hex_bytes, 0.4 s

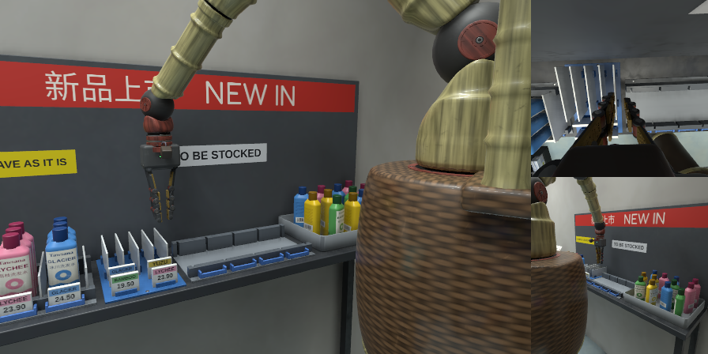R -268 240 904, 1 100 0, 87 -1 49, 18. Base. Camera 368, 0 16 99, 100 0 0

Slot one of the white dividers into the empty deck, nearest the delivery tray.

82B7BC8C27FE7EC816DCC800800800
